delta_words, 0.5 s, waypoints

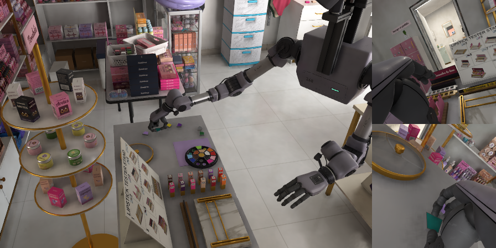R -154 1073 1437, 0 100 0, -98 0 -20, 11, tips 15 27 108, 22 63 109, 5 44 70, -11 40 62, -27 38 56. L 367 880 790, -55 84 -3, 73 49 47, 96, tips 15 12 123, 26 -105 124, 5 -106 125, -16 -106 122, -40 -102 103. Base. Camera 1102, 0 58 81, 100 0 0

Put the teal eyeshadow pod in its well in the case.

R right 93 up 11 near 88 tipnear 1 cw 22 tipright 5 close 11t500505499i500495498m500500494r500501494l500501497 L right 1 up 1 near 1 tipaway 0 B500500500
